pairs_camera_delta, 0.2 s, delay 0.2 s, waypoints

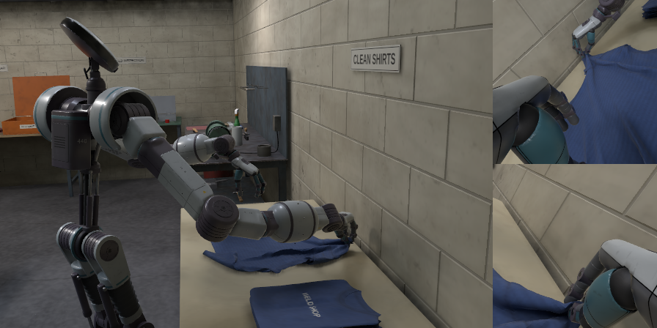R 405 302 1904, 28 80 53, 54 -59 60, 0, tips 17 50 152, 30 63 154, 3 66 155. L 12 132 2146, 6 98 20, -94 -2 35, 62, tips 22 -16 153, 30 -99 155, 6 -99 154. Base. Camera 774, -3 -98 -22

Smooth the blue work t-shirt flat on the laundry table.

R: position x=+1 y=+12 z=+6 rotation rx=+0.1 ry=+0.1 rz=-0.2 thumb thumb_x=+8 thumb_y=+31 thumb_z=-14 index index_x=-2 index_y=-22 index_z=-11 middle middle_x=+3 middle_y=-13 middle_z=-7 | L: position x=+10 y=-60 z=+13 rotation rx=-0.8 ry=+14.8 rz=+2.0 grip=-1 thumb thumb_x=+0 thumb_y=-1 thumb_z=+0 index index_x=+0 index_y=+0 index_z=+0 middle middle_x=+0 middle_y=+0 middle_z=+0 | base forward=+0 left=+0 turn_left=+0.0
